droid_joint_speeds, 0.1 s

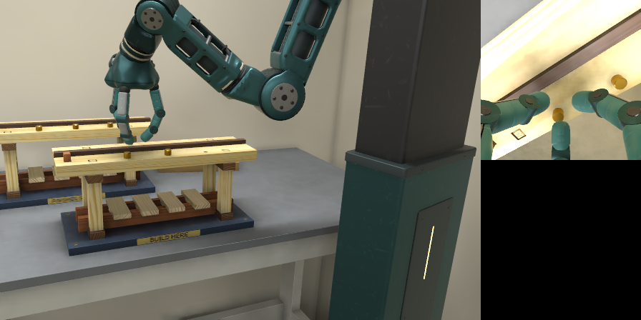R joints -64 11 118 -32 -100 -142, 294 307 209, 1 0 -100, -98 -20 -1, 25, tips 0 -21 152, 18 11 153, -18 10 152. Torso joints 812. Base. Camera -501 714 425, 73 -63 -28, -64 -77 5

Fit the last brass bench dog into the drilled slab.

[0.68, -0.30, 0.31, 0.03, 0.01, -0.03, 0.82, 0.000, 0.000, 0.000, 0.000, 0.000, 0.000, 0.000, 0.000, 0.000, 0.000, 0.000, 0.000, 0.00]
